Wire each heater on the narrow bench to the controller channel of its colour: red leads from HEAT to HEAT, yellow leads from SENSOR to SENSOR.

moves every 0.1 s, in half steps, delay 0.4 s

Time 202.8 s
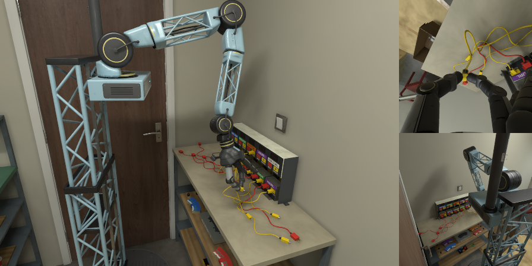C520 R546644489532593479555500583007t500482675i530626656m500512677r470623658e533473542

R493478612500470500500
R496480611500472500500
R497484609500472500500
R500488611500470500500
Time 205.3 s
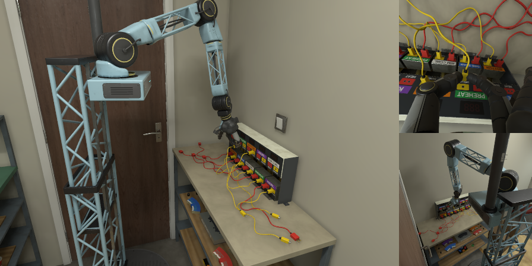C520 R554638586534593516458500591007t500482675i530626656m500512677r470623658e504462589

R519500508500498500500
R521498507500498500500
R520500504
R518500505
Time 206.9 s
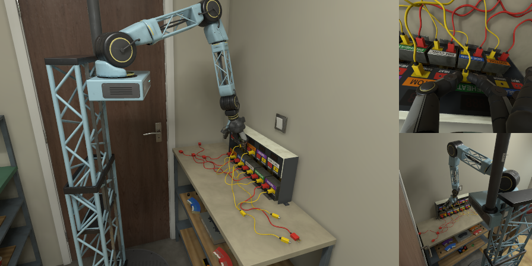C520 R564638590533593517455500589007t500482675i530626656m500513677r470623658e510463583

R495500497
R494500494
hold
hold
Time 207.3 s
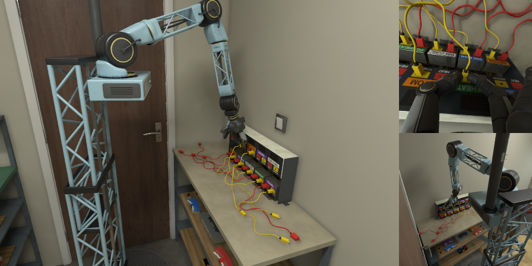C520 R564638590533593517455500589007t500482675i530626656m500512677r470623658e509463584

Rt500493500i500501499m500506499r500505495
Rt500489500
Rt500487500m500507499
R496500498t500491500m500507499
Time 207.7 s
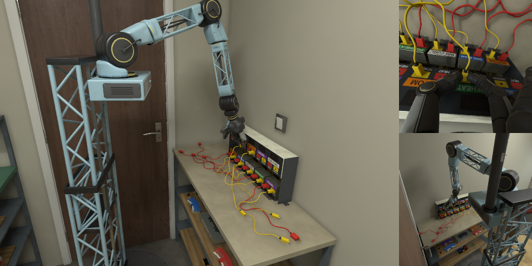C520 R564638590534593517455500589007t500482675i530626656m500512677r470623658e508463584

Rt500500501m500505501r500504496
Rt500504501m500502502
hold
Rr500503497
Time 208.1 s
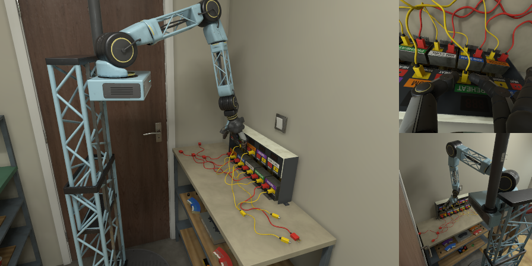C520 R563638590534593517455500589025t500471675i530626655m500519676r470625657e508463584

hold
hold
hold
R492490498t500498500i500498502m500504501r500499500
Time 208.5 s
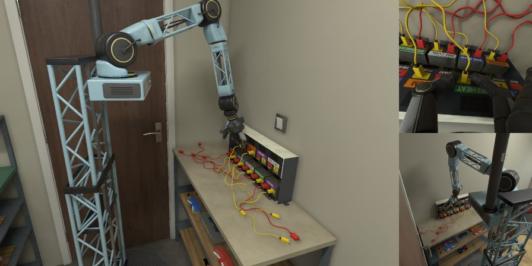C520 R563638590534593517455500589024t500474676i530627655m500521678r470626656e508463584

R482482500
R469474506500494500500r500501499
R456468515500488500500m500502500r500503498
R440468527500480500500t500499500r500503497
R427472540500472500500r500502498
R414478556500462500500e459470526
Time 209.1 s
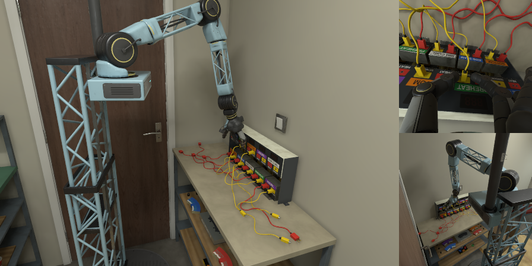C520 R561635590533593517455500589027t500474676i530625656m500524678r470621660e506460585

R406488566499454502500
R406498570500450500500
R405506572500448500500
R405514572499446502500
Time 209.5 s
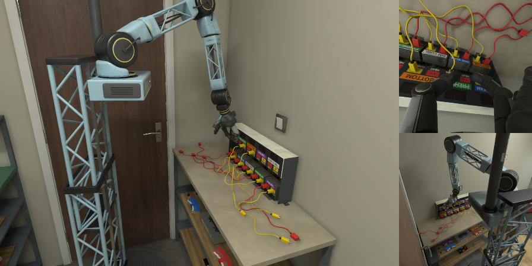C520 R549630595531593522443500582029t500473676i530625657m500525678r470624658e499454589

R408520571501446503500
R412528571502446501500
R412534571502446501500
R410540572500444500500
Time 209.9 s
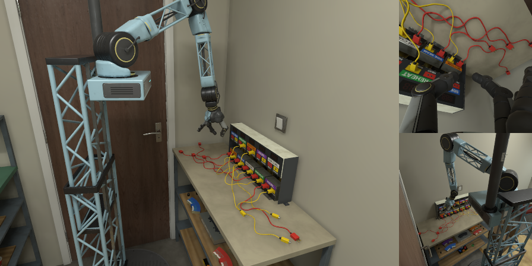C520 R525629612520593532414501551030t500473676i530625657m500525678r470625657e488452599

R413544570500444500500
R415550566501446503500
R420556566501446503500
R423562564500446500500
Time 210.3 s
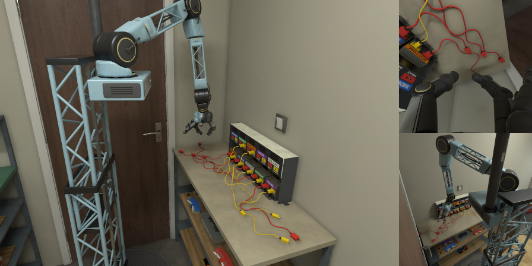C520 R505635628505593537401500512030t500472676i530625657m500525678r470625657e481459608

R426568558500448500500
R436564548502450501500
R456556536502454501500
R469548524500462500500
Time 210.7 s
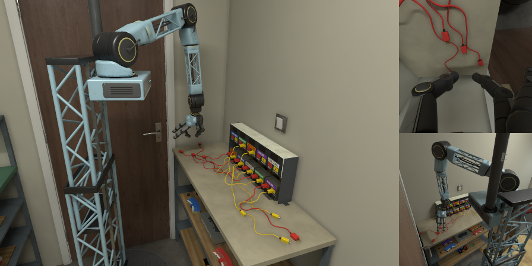C520 R489645641491593536403500476030t500472676i530625657m500525678r470625657e478467613

R478542516500472500500
R485532510500482500500
R493524505500490500500
R497516501
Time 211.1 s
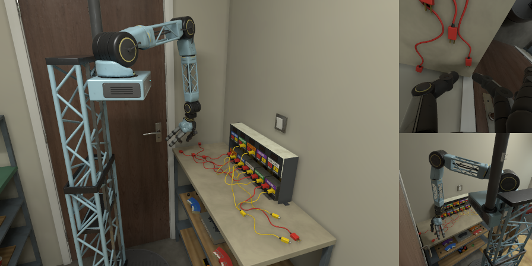C520 R474660652477593530421500438030t500472676i530625657m500525678r470625657e476484620

R500512500502498501500
R501506503
R500504500500500500500
hold
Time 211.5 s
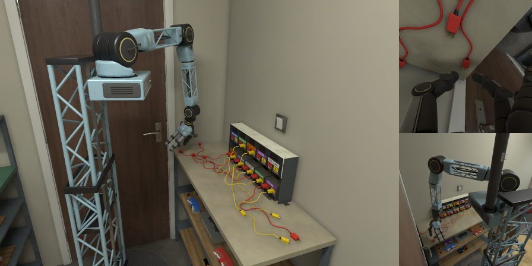C520 R471667654474593526430500429030t500472676i530625657m500525678r470625657e474490621

hold
hold
R499514497
R496530495
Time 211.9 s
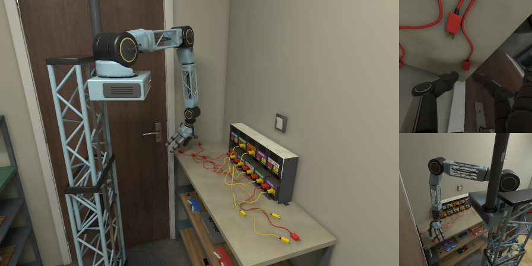C520 R471669654473593526430500429030t500472676i530625657m500525678r470625657e474491621

R496536495
R500532500
R500526500
R498520499500498500500
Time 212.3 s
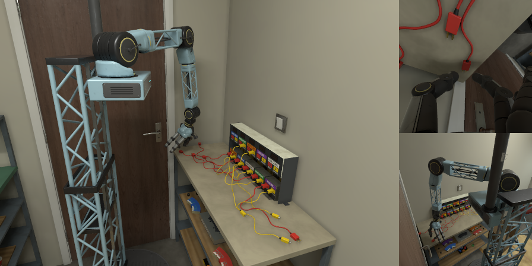C520 R471671654473593526430500429030t500472676i530625657m500525678r470625657e475494622

R500514500
hold
R499504497
hold
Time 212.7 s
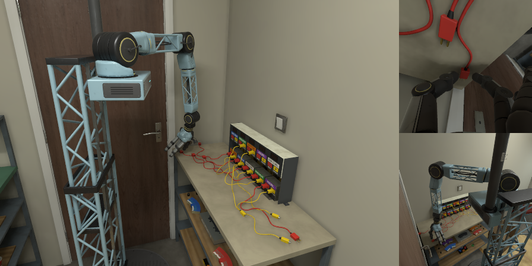C520 R471677654473593526430500429030t500472676i530625657m500525678r470625657e475499622

hold
Rt500503500m500496500
Rt500505500m500495500
Rm500495500
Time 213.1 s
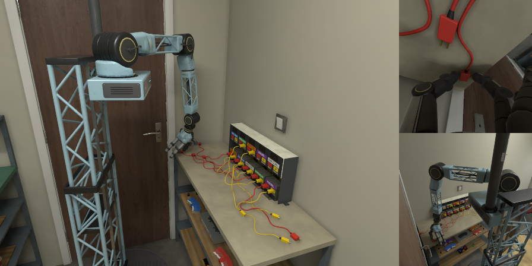C520 R471679654473593526431500428029t500473676i530625657m500525678r470625657e475501622

R499504497t500505500m500495500
Rt500505500
Rt500504499i500499501m500493498r500499501
Rt500514495i500494505m500479491r500494505
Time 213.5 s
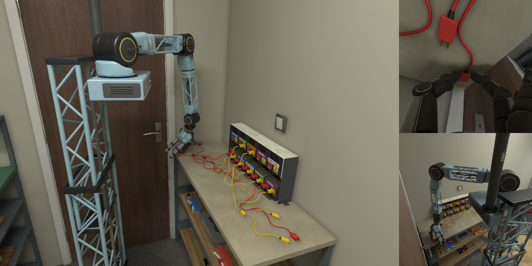C520 R471679654473593527431501428023t500475676i530625657m500521678r470625657e475501622

Rt500523490i500493506m500466482r500493506
Rt500525489i500492506m500466482r500493506
Rt500525489i500492506m500466482r500492506
Rt500526489i500492506m500465482r500492506
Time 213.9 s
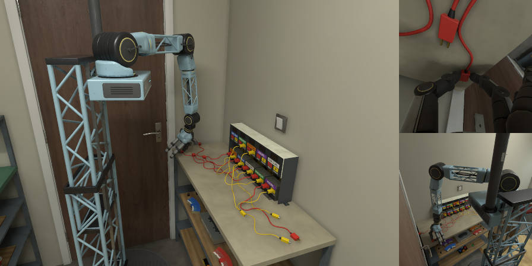C520 R471679654473593527431501428019t500476676i530624657m500519678r470624657e475501622

R497506496t500526488i500492505r500492506
Ri500492505r500492505
Ri500492505r500492505
Ri500492505
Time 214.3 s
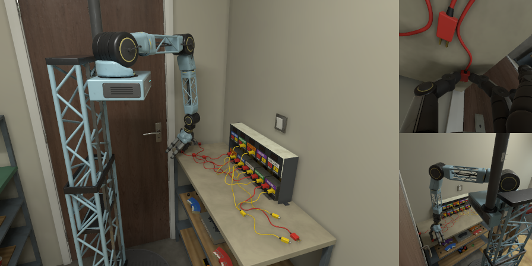C520 R471679654473593527431501428015t500478675i530614666m500516677r470614666e475501622

Rt500525489i500492505r500494503
Ri500492504r500495503
Ri500515490r500513491
Ri500515491
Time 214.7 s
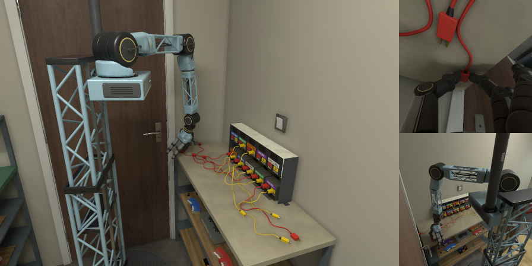C520 R471679654473593527431501428015t500478675i530604672m500517677r470605672e475501622

Ri500515491r500515490
Ri500514489r500514489
Ri500512490r500511491
hold
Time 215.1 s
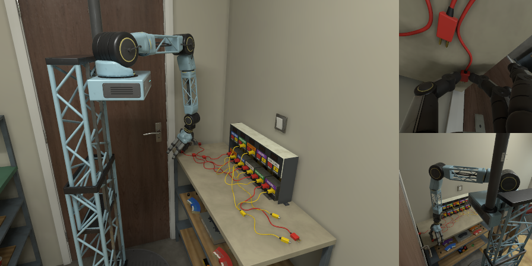C520 R471679654473593527431501428015t500478675i530606671m500516677r470607670e475501622

hold
hold
hold
hold
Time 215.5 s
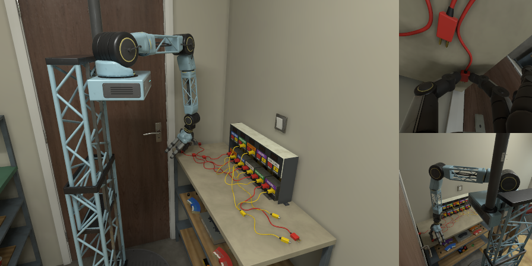C520 R471679654473593527431501428015t500478675i530624657m500516677r470625657e475501622

R497498496
R500488496499502502500
R507472495500506500500
R516462491500512500500
R528454485499520502500
R539452478499528502500
R549454472500538500500e518456483
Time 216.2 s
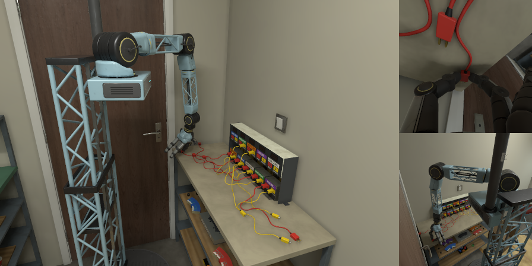C520 R471677654473593527430500429015t500478675i530625656m500517677r470626656e476498621

R550460470500544500500
R552464471500546500500
R554466467500546500500
R554468467500546500500
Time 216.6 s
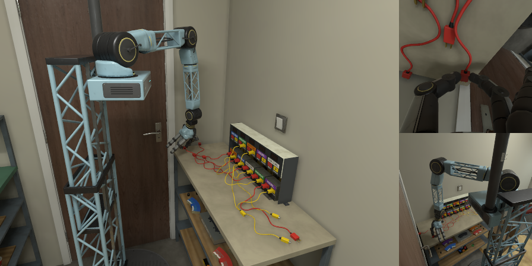C520 R478667650478593531418500442015t500478675i530625656m500517677r470626656e480488618

R554466467500548500500
R554468467498548499500
R554468467498546499500
R553468469500546500500
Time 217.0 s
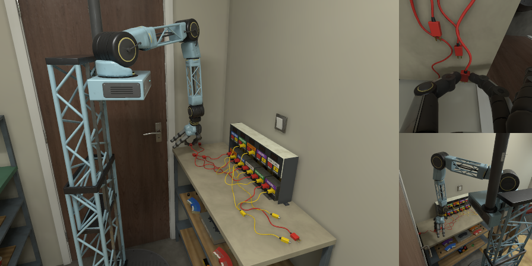C520 R490660643490593537403500474015t500478675i530625656m500517677r470626656e483480614

R554468467500548500500
R554468470499548497500
R552470471499546497500
R553468473500546500500
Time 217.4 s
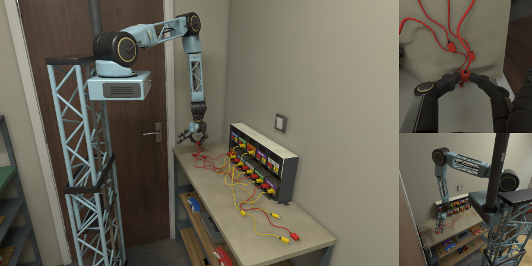C520 R500653638501593537400499505015t500478675i530625656m500517677r470626656e483475612

R556468471500548500500
R558470472498548499500
R556470475498546499500
R559474479500546500500
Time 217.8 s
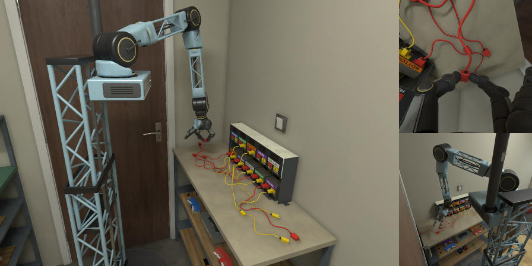C520 R512647631515593535409500540015t500478675i530626656m500517677r470626656e483469610

R562478481500546500500
R558486485498538499500
R548494496498528499500
R535500503498518499500
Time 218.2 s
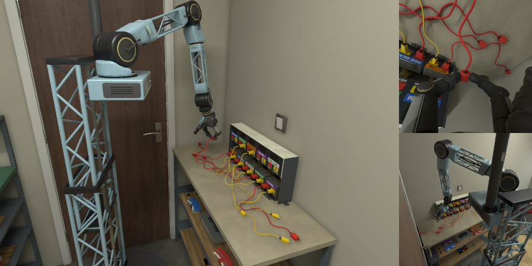C520 R527639624527593526432499573015t500478675i530626656m500517677r470626656e484462607

R526504502501510498500
R515504501501504498500
R508502502
R504500502
